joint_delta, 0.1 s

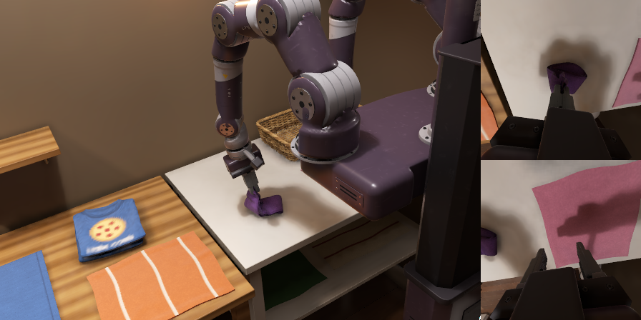R joints -21 32 48 96 1 4 20, 344 -82 105, 0 0 -100, -1 -100 0, 60. L joints 8 33 57 80 41 17 -58, 376 191 86, -3 -19 -98, -18 -97 19, 4. Torso joints 826. Base. Camera -541 664 806, 77 -37 -52, -49 -87 -10

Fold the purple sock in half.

L459501505494498506488496 B500500500
